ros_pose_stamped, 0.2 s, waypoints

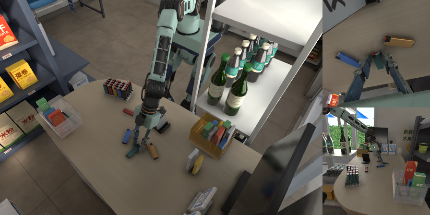R 748 258 26, 42 0 -91, 1 100 0, 34. Base. Camera 1054 640 866, -49 -40 -77, -64 77 0
pose: {position: {x: 0.7476, y: 0.2576, z: 0.0259}, orientation: {x: 0.007, y: 0.976, z: 0.000, w: 0.216}}
gripper: {position: 0.0335}
base: {forward: 0.0000, left: 0.0000, turn_left: 0.000}

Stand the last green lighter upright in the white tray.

pose: {position: {x: 0.7476, y: 0.2577, z: 0.0238}, orientation: {x: 0.007, y: 0.976, z: 0.000, w: 0.216}}
gripper: {position: 0.0136}
base: {forward: 0.0001, left: 0.0000, turn_left: 0.000}
